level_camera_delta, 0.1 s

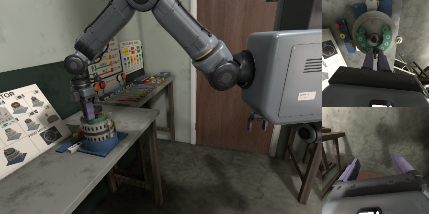R 616 643 1065, 0 100 0, -100 0 -6, 94. L -313 287 653, 0 100 0, 80 0 -59, 16. Base. Camera 1288, -3 38 92, 100 7 0

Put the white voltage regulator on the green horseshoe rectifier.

R500500500 L495475499501499499505
